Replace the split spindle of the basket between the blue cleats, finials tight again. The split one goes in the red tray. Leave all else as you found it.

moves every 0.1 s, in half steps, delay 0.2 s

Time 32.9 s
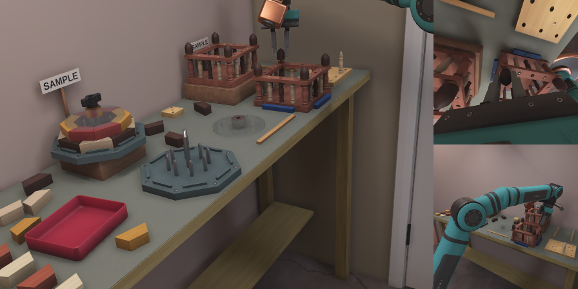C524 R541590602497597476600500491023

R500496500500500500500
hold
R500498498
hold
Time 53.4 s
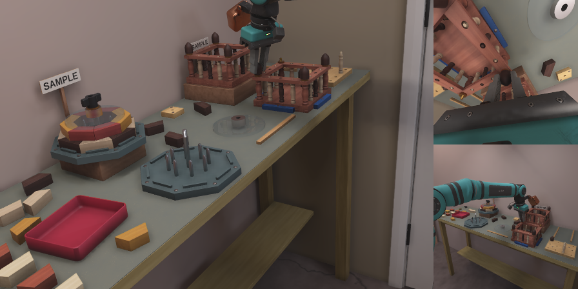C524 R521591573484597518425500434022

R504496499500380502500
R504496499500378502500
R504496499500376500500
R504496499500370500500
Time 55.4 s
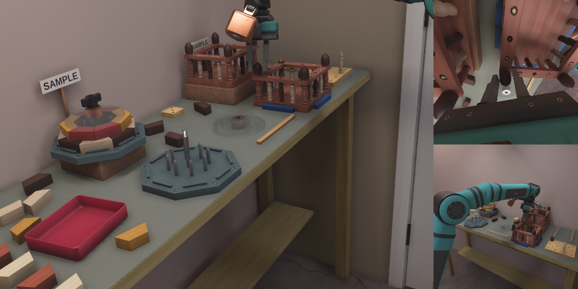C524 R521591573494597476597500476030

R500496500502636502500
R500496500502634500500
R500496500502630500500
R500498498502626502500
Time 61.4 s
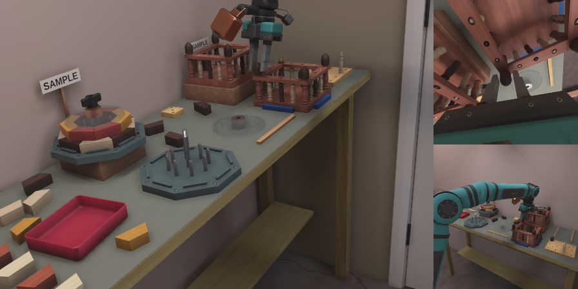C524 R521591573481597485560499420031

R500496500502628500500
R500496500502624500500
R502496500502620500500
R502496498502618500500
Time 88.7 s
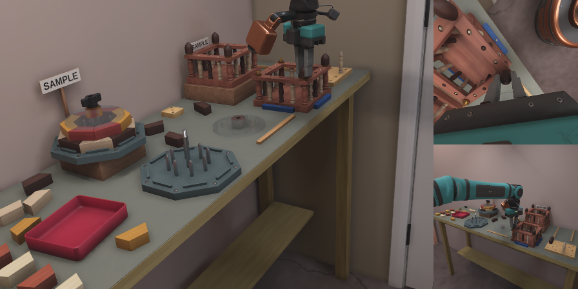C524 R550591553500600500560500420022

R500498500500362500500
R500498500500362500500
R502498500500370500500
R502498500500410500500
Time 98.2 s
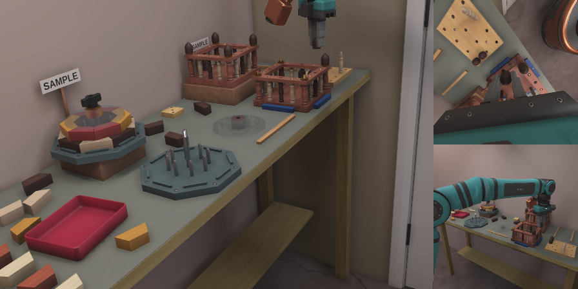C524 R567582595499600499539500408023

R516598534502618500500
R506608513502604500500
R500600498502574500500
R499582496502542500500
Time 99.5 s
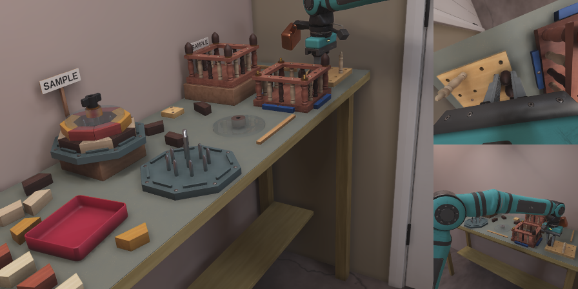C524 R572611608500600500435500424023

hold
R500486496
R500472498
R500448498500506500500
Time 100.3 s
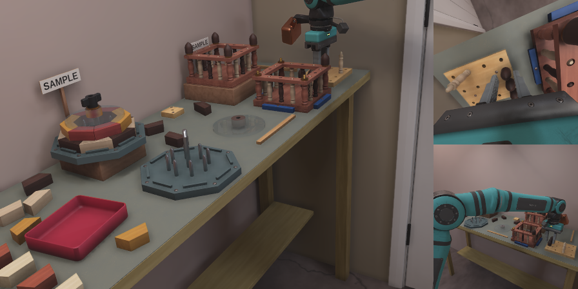C524 R572605608500600500433500426033

R499432496500626500500
R499438492500630500500
R498442482500630500500
R498452468498630500500
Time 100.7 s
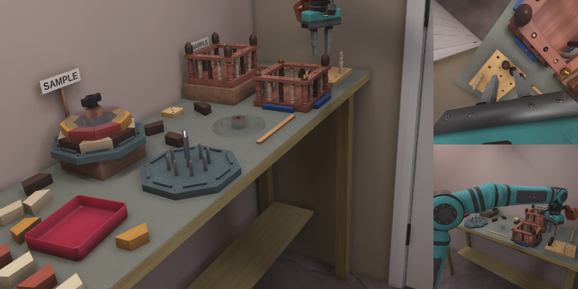C524 R572591608499600500404499473033

R496464453500630500500
R495480443498630498500
R494490439500632498500
R496496437498632500500
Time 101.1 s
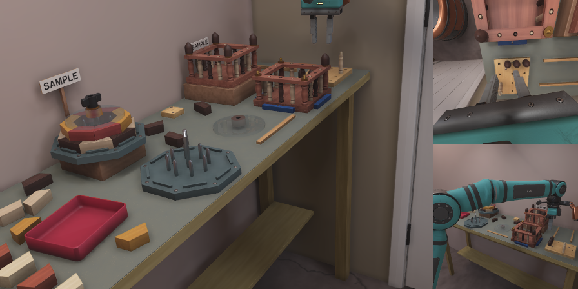C524 R572583604499600500413499550033

R496498437500632500500
R496500437498630500500
R494506439500630500500
R495520447500628500500
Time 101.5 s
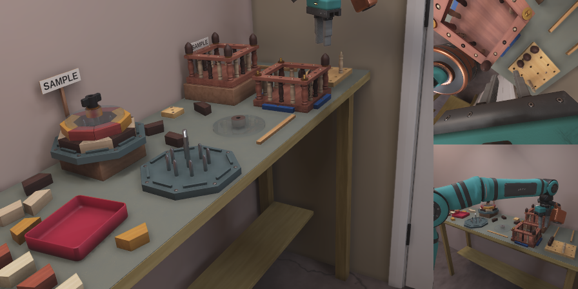C524 R571582594500600500475500597033

R497538457500622500500
R500546472498600502500
R500544486498566502500
R501532494498532502500
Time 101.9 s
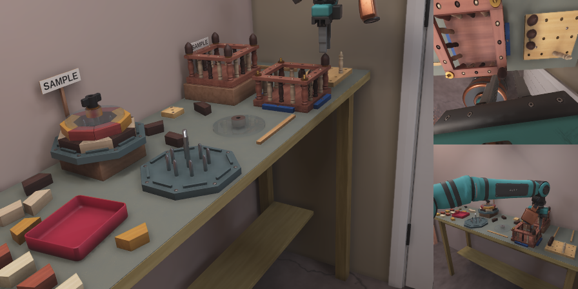C524 R570585584500600501550499586033

hold
R500504498500502500500
hold
hold
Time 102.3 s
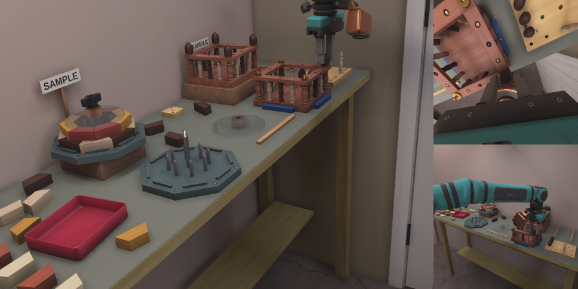C524 R570592583500600500574500568033

hold
R500498498500454500467
R500498496500408500500
R500498496500372500500
R500498496500362500500
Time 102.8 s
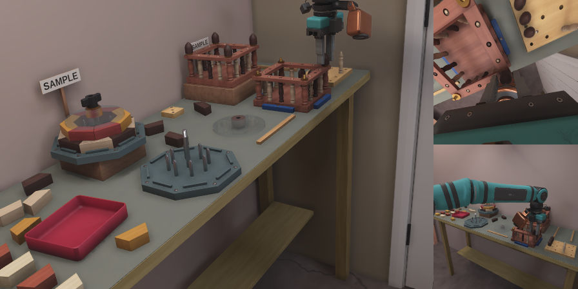C524 R570592583500600500570500571024

R500498498500362500500
R500498498502362500500
R500498498502362500500
R500498498502362500500
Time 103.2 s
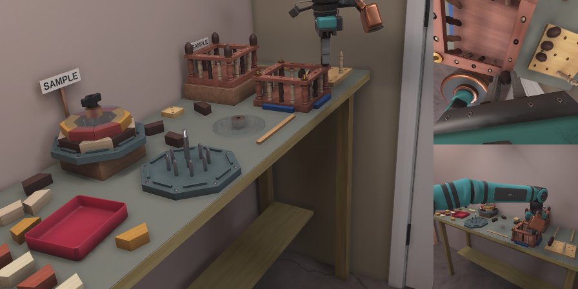C524 R570592582500600500498500600022

R500498498502362500500
R500498498502362500500
R500498498502362500500
R500498498500362500500
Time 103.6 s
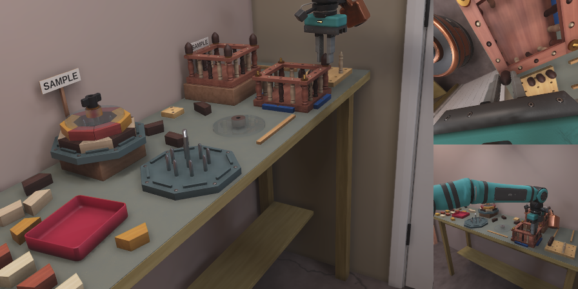C524 R570592582500600500424500566022

R500498498500362502500
R498498498500362502500
R498498498500362502500
R498498498500362502500
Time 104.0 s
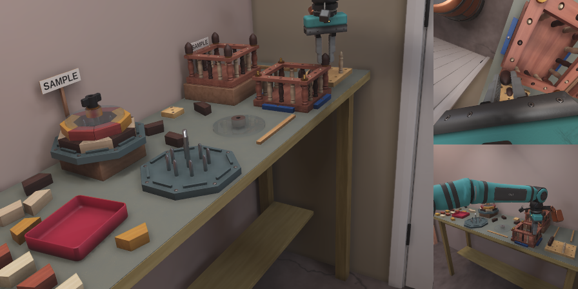C524 R570592582500600500401500488022

R500498498500362502500
R500498498500362502500
R500498498500362502500
R500498498500362500500
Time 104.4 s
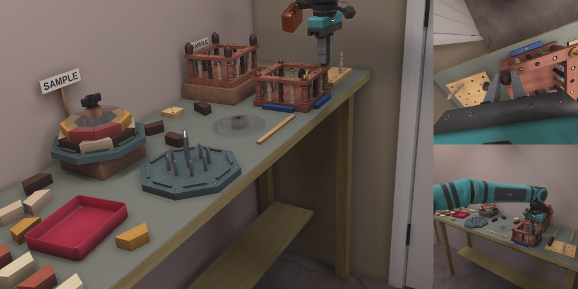C524 R570592582500600500443500418022

R500498498500362500500
R500498498500362500500
R500498498500362500500
R500498498500362500500
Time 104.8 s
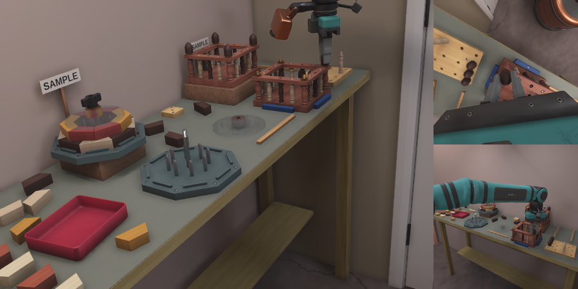C524 R570592583500600500523500403022

R500498496500362500500
R500498496500362500500
R500498496500362500500
R500498498500370500500
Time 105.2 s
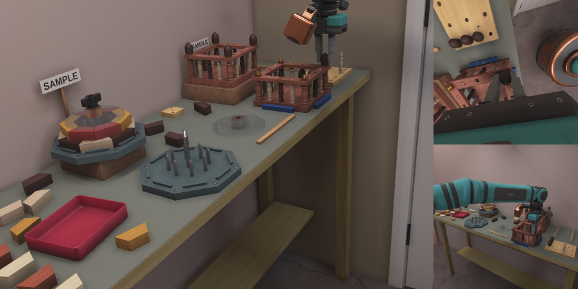C524 R570592583500600500588500452022

R500498498500410500500
R500498498500454500500
hold
hold
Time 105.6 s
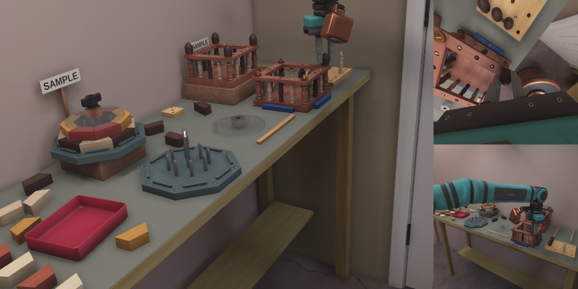C524 R570592582500600500597500526022

hold
R500498498500546500510
R500498498500592500508
R500498498500628500500
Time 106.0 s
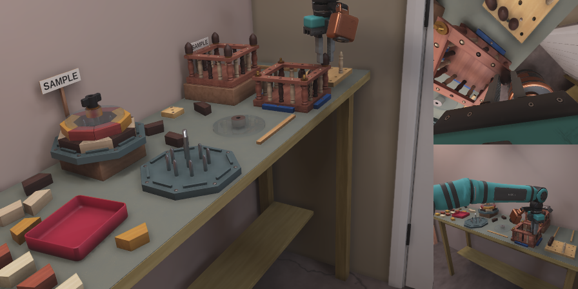C524 R570592582500600500595500531022

R500496498500638500500
R500496498500638500500
R500498498500638500500
R500498498500638502500
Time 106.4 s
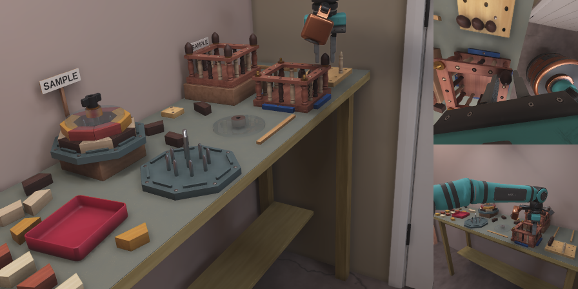C524 R570592582500600500595500469030

R502498498500638502500
R502496498500638500500
R502498498500638500500
R500498498502638500500
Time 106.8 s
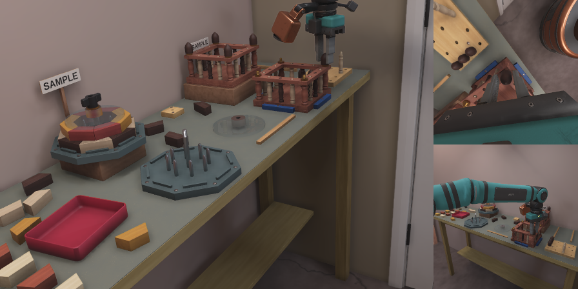C524 R570592582500600500540500408030

R500498496502638500500
R500496496502638500500
R500496498500638500500
R500498498500638500500
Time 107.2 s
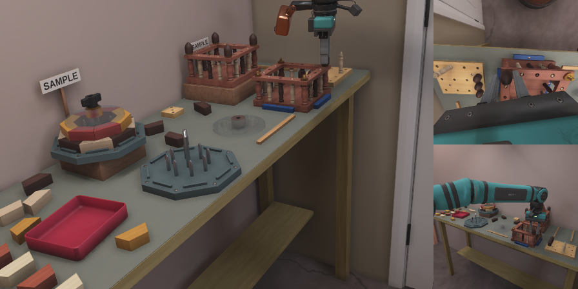C524 R570592582500600500459500409030

R500498498500638500500
R500498498500638500500
R500496498500638500500
R500498498500636498500
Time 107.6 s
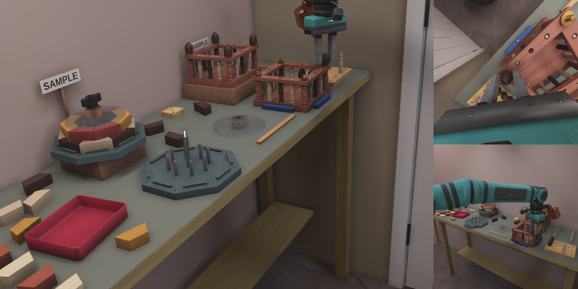C524 R570592582499600500405499470030

R500498498500636498500
R500498498500638498500
R500498498500638500500
R500496498500638500500
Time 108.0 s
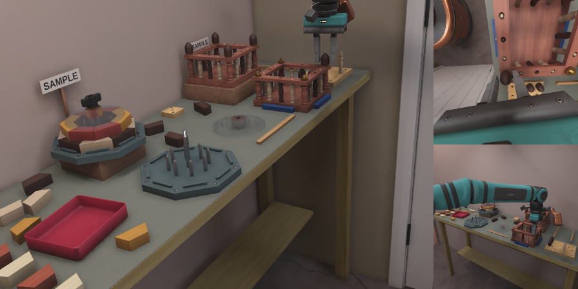C524 R570592582500600500414500550030

R500496498500638500500
R500496498500638500500
R500498498500638500500
R500498498498638502500
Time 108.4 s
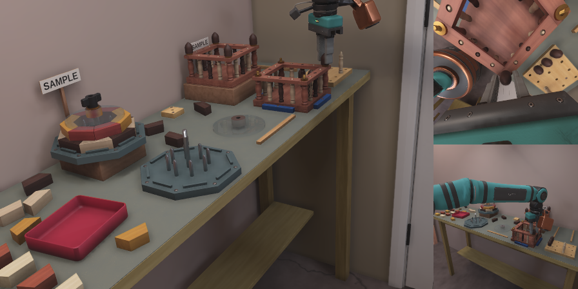C524 R570591582500600500480500598030

R500498498498630502500
R502498498498590500500
R502498498500546500500
hold
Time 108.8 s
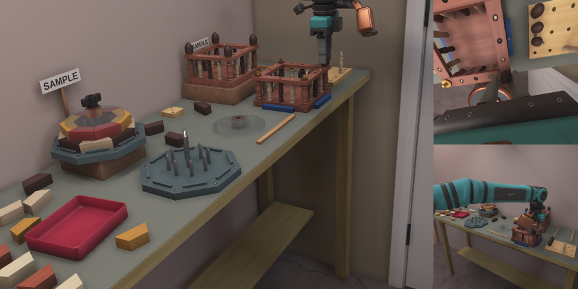C524 R570592582500600500559500581030

hold
hold
R500498498500452500470
R500498498500406500500
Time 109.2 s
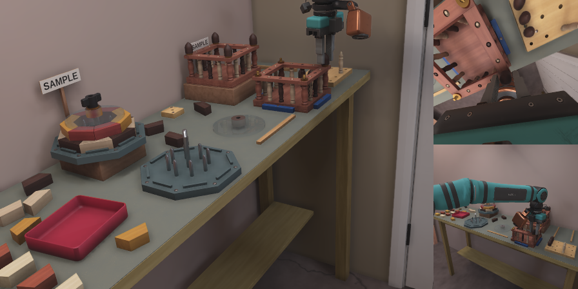C524 R570592582500600500574500567030

R500496498500372500500
R500496498500364500500
R500496498500362500500
R500496498502362500500
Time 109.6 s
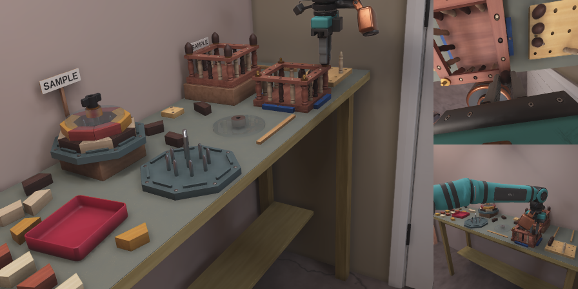C524 R570592582500600500539500592022

R500496498502362500500
R500496498502362500500
R500496498502362500500
R500496498502362500500
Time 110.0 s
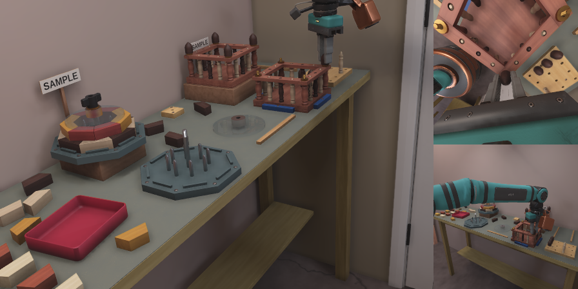C524 R570592582500600499458500591022

R500496498502362500500
R500496498500362500500
R500496498500362502500
R500496498500362502500
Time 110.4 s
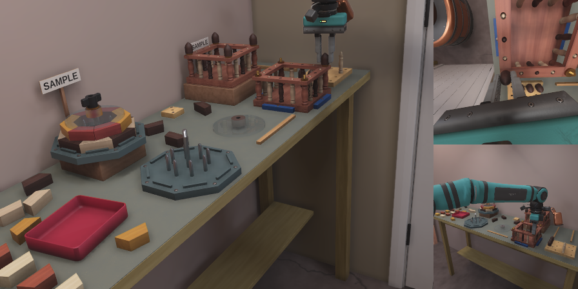C524 R570592582500600500404500529022

R500496498500362502500
R500496498500362502500
R500496496500362502500
R500496496500362502500
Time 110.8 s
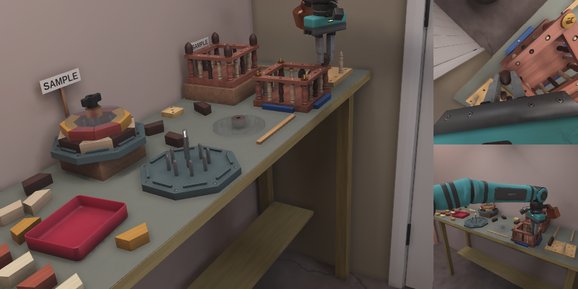C524 R570591583500600500414500448022

R500496496500362500500
R500496498500362500500
R500496498500362500500
R500496498500362500500
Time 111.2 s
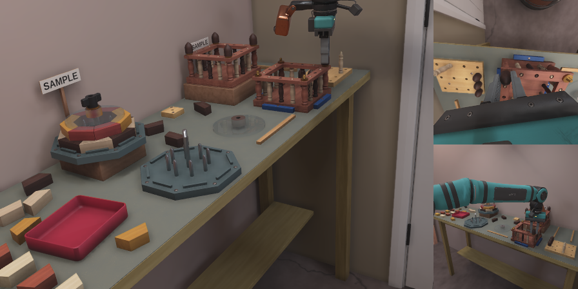C524 R570591582500600500481500402022

R500496498500362500500
R500496498500362500500
R500496498500362500500
R500496498500362500500
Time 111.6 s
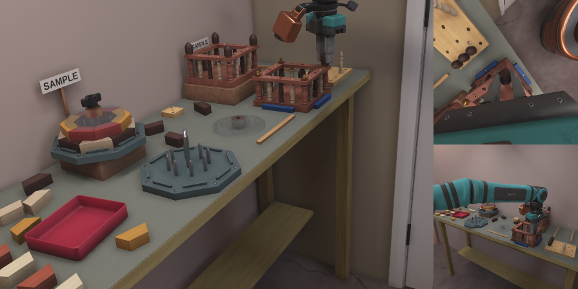C524 R570591582500600500561500420022

R500496498500362500500
R500496498500370500500
R500498498500410500500
R500498498500454500500
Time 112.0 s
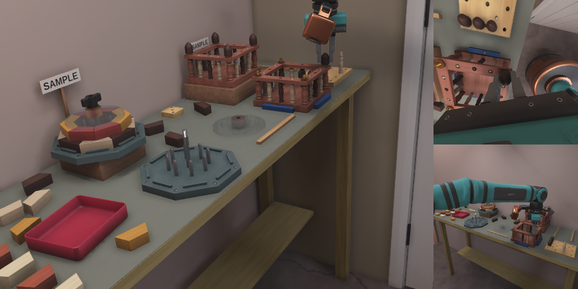C524 R570591582500600500600500492022

hold
hold
hold
R500498498500546500510
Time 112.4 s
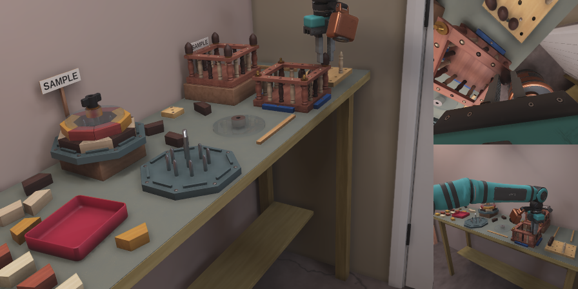C524 R570591582500600500595500532022

R500498498500594500508
R500496498500630500500
R500496498500636500500
R500496498500638500500
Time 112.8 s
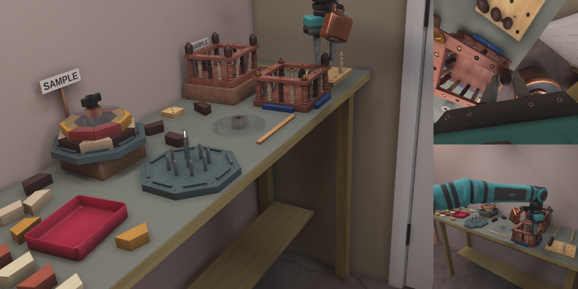C524 R570591582500600500600500509030

R500498498500638500500
R500498498500638502500
R500498498502638502500
R502498498502638500500
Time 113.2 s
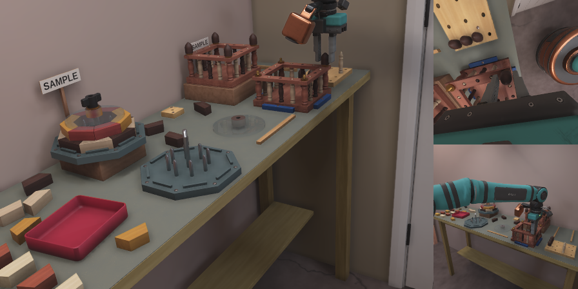C524 R570591582501600500574499433030

R502498498500638500500
R500498498500638500500
R500498498500638500500
R500496498502638500500
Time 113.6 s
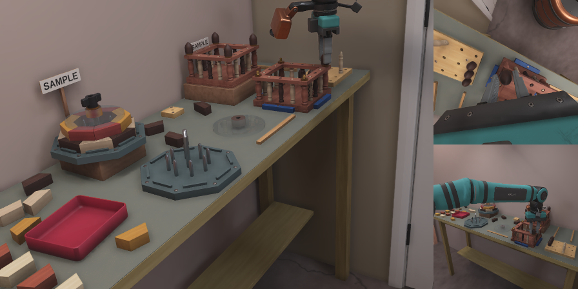C524 R570591582500600500499500400030

R500496498502638500500
R500496498502638500500
R500498496500636500500
R500498498500636500500
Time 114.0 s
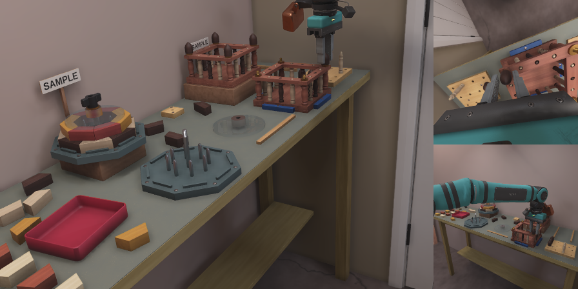C524 R570591583500600500425500434030

R500498498500638500500
R500498498500638500500
R500498498500638500500
R500498498500638500500
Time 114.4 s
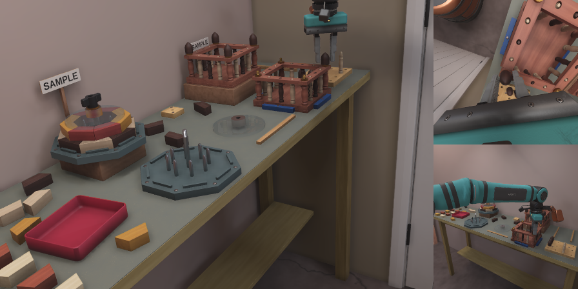C524 R570591582499600500401499511030

R500496498498638500500
R500496498498638500500
R500498498498638500500
R500498498500638498500
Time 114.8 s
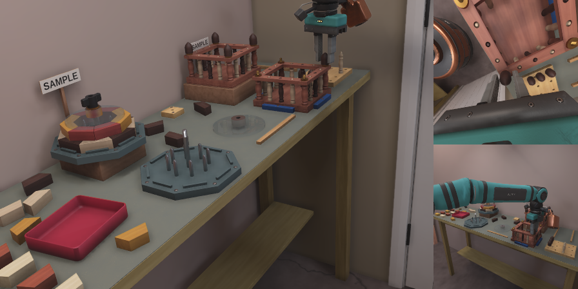C524 R570591582499600500442499581030

R500498498500630500500
R500498498500590500500
R502498498498546500500
hold
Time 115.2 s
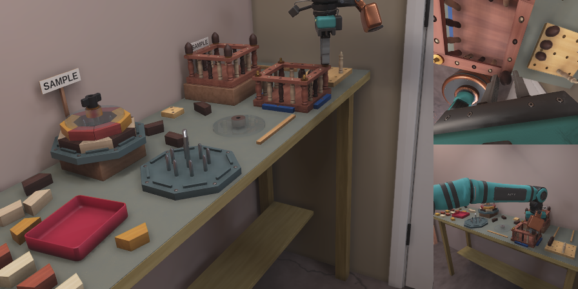C524 R570591582500600501521500598030

hold
hold
R500496498502452500470
R500496498502406500500
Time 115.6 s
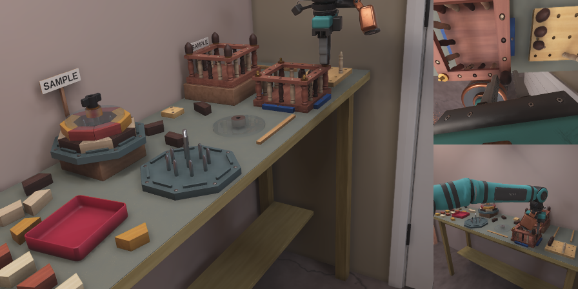C524 R570591582500600500540500592030

R500496498500370500500
R500496498500364500500
R500496498500362500500
R500498498500362500500
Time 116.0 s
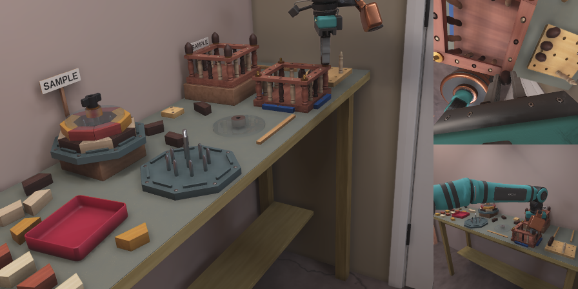C524 R570591582500600500498500600022

R500498498500362500500
R500496498500362500500
R500496498500362500500
R500496498500362502500
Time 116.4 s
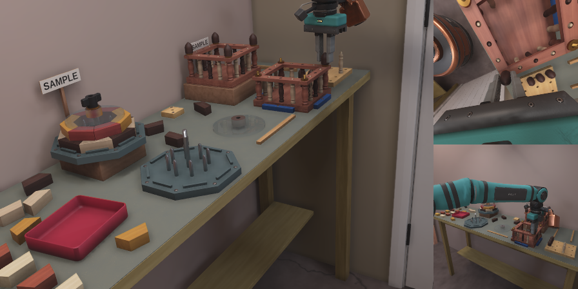C524 R570591582500600500424500565022

R500496496500362502500
R500496496500362502500
R500496496500362502500
R500496498500362502500
